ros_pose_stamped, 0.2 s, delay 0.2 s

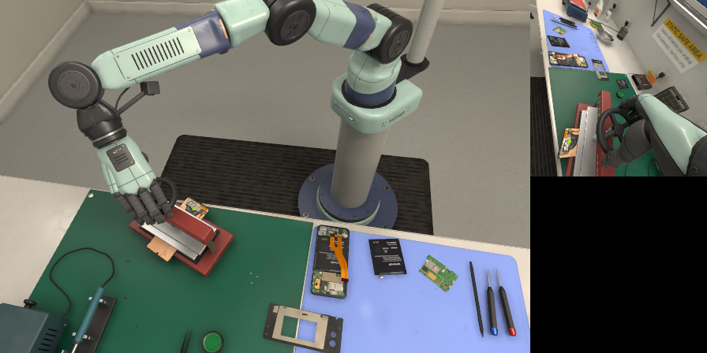R 708 98 184, 0 0 -100, 6 100 0, 88, tips 13 -5 124, 22 98 126, 4 99 125, -12 95 121, -28 95 107. Camera 671 524 742, -24 -50 -83, -83 55 -9
pose: {position: {x: 0.7080, y: 0.0984, z: 0.1839}, orientation: {x: -0.029, y: -1.000, z: 0.000, w: 0.000}}
gripper: {position: 0.0882}
thumb: {thumb_x: 0.0135, thumb_y: -0.0046, thumb_z: 0.1245}
index: {index_x: 0.0218, index_y: 0.0983, index_z: 0.1259}
middle: {middle_x: 0.0042, middle_y: 0.0990, middle_z: 0.1253}
ring: {ring_x: -0.0120, ring_y: 0.0951, ring_z: 0.1214}
little: {little_x: -0.0277, little_y: 0.0954, little_z: 0.1069}

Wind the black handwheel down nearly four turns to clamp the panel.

pose: {position: {x: 0.7085, y: 0.1000, z: 0.1838}, orientation: {x: -0.475, y: -0.880, z: 0.002, w: -0.002}}
gripper: {position: 0.0717}
thumb: {thumb_x: 0.0174, thumb_y: 0.0207, thumb_z: 0.1254}
index: {index_x: 0.0208, index_y: 0.0853, index_z: 0.1269}
middle: {middle_x: 0.0042, middle_y: 0.0920, middle_z: 0.1253}
ring: {ring_x: -0.0120, ring_y: 0.0930, ring_z: 0.1214}
little: {little_x: -0.0277, little_y: 0.0942, little_z: 0.1070}
